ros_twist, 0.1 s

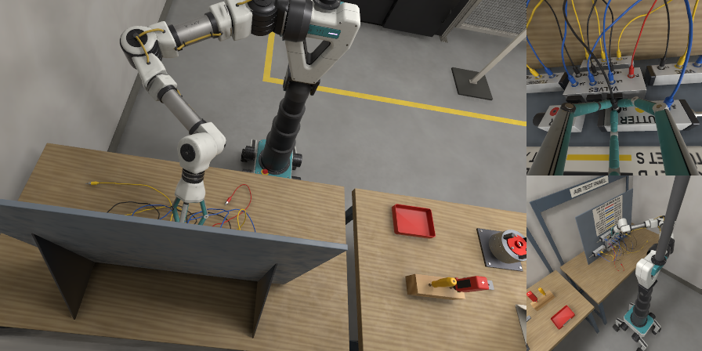R 692 -335 1056, 59 -7 -80, 48 83 29, 12, tips 0 -11 199, 11 6 198, -12 7 200. Base. Camera 907 -191 1964, -45 7 -89, -10 99 13

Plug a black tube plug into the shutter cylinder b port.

twist: {linear: {x: -0.003, y: 0.003, z: -0.006}, angular: {x: -0.05, y: -0.26, z: 0.09}}
gripper: {position: 0.000}
thumb: {thumb_x: 0.000, thumb_y: 0.000, thumb_z: 0.000}
index: {index_x: 0.000, index_y: 0.000, index_z: 0.000}
middle: {middle_x: 0.000, middle_y: 0.000, middle_z: 0.000}
cmd_vel: {linear: {x: 0.000, y: 0.000}, angular: {z: 0.00}}
